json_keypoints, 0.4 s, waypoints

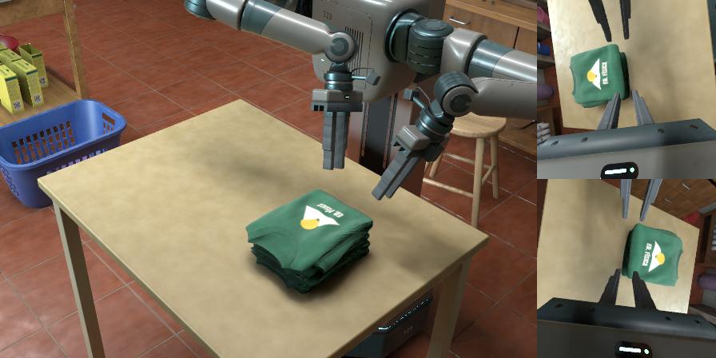R 413 269 142, 31 31 -90, 94 3 34, 28. L 406 413 140, 34 -28 -90, -94 -4 -34, 28. Base. Camera 1310 1101 936, -53 -63 -57, -77 64 1
{"right": {"points": [375.0, 231.9, 249.7, 390.2, 268.0, 133.8, 435.1, 269.5, 150.0]}, "left": {"points": [365.2, 446.4, 248.2, 383.1, 411.7, 132.3, 428.2, 413.8, 148.5]}, "base": [0.0, 0.0, 0.000]}

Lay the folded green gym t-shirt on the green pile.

{"right": {"points": [417.2, 216.8, 325.0, 408.4, 251.9, 208.1, 455.6, 253.9, 214.9]}, "left": {"points": [407.2, 464.6, 324.6, 400.8, 429.1, 207.6, 448.3, 431.0, 214.3]}}
